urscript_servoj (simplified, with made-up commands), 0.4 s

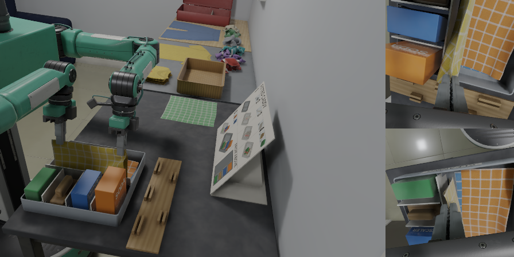R joints 102 40 -92 138 -80 101 -91, 367 -171 948, 3 -23 -97, -13 96 -23, 2. L joints 94 4 -87 84 94 -81 88, 562 -150 948, 3 -22 -98, -13 97 -22, 2. Torso joints 537. Base. Camera 910 -825 1523, -16 83 -53, 96 26 11
right: servoj([1.7879, 0.7003, -1.6002, 2.4005, -1.3876, 1.7556, -1.5870])
right: rq_move(251)
left: servoj([1.6396, 0.0684, -1.5123, 1.4630, 1.6412, -1.4164, 1.5315])
left: rq_move(251)
set_torso([0.537])
set_base([0.000, 0.000, 0.0000])

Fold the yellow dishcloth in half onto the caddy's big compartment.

right: servoj([1.8017, 0.7685, -1.5964, 2.4098, -1.3829, 1.7793, -1.6449])
right: rq_move(255)
left: servoj([1.6437, 0.0193, -1.5011, 1.4086, 1.6386, -1.4128, 1.5262])
left: rq_move(255)
set_base([0.000, 0.000, -0.0001])
